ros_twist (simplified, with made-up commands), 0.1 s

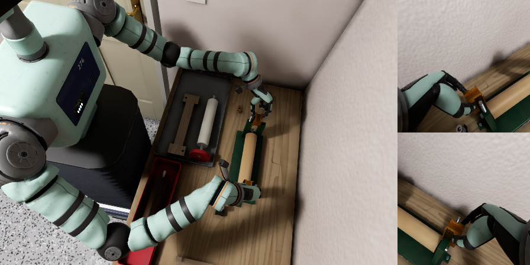R 585 -114 956, 1 36 -93, 100 -4 0, 14, tips 14 21 104, 13 58 105, 5 38 52. L 595 172 955, -1 -36 -93, -100 4 0, 14, tips 14 -21 104, 14 -58 105, 5 -37 53. Base. Camera 454 -355 1795, -7 44 -90, 98 19 2

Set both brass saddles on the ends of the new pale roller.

right_twist: {linear: {x: -0.001, y: -0.005, z: -0.059}, angular: {x: -0.29, y: 0.00, z: 0.00}}
right_gripper: {position: 0.000}
right_thumb: {thumb_x: 0.000, thumb_y: 0.000, thumb_z: 0.000}
right_index: {index_x: 0.000, index_y: 0.000, index_z: 0.000}
right_middle: {middle_x: 0.000, middle_y: 0.000, middle_z: 0.000}
left_twist: {linear: {x: 0.000, y: 0.001, z: -0.063}, angular: {x: 0.26, y: -0.03, z: 0.00}}
left_gripper: {position: 0.000}
left_thumb: {thumb_x: 0.000, thumb_y: 0.000, thumb_z: 0.000}
left_index: {index_x: 0.000, index_y: 0.000, index_z: 0.000}
left_middle: {middle_x: 0.000, middle_y: 0.000, middle_z: 0.000}
cmd_vel: {linear: {x: 0.000, y: 0.000}, angular: {z: 0.00}}
